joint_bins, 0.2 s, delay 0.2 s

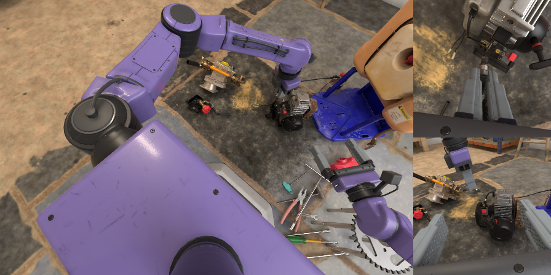R joints 113 62 29 126 107 -33 -18, 478 -114 305, 60 77 -20, 80 -59 11, 94. L joints 87 29 76 75 -72 -76 -139, 614 126 215, 17 -8 -98, -48 -88 -1, 9. Torso joints 114. Camera 92 39 805, 28 26 -92, 69 -73 0

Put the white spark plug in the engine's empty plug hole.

128 128 128 128 128 128 128 255 126 128 129 126 129 130 121 0 128
